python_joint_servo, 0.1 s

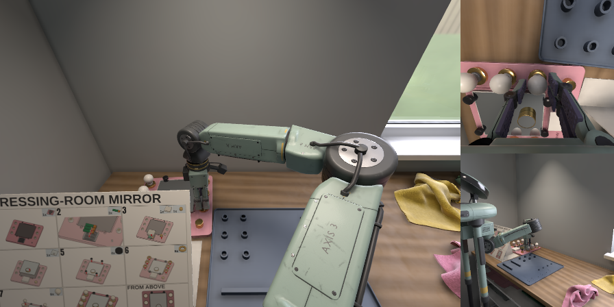R joints 45 112 -91 110 -70 81 148, 679 94 63, 0 0 -100, -99 -10 0, 41. Torso joints 600. Base. Camera 244 0 548, 83 0 -56, 0 -100 0
arm.servo_j([0.783, 1.946, -1.596, 1.921, -1.226, 1.422, 2.575])
arm.gripper.move(0.041)
torso.move(0.600)
base.move(0.000, 0.000, 0.000)

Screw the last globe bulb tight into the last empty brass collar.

arm.servo_j([0.783, 1.947, -1.596, 1.921, -1.225, 1.422, 2.576])
arm.gripper.move(0.044)
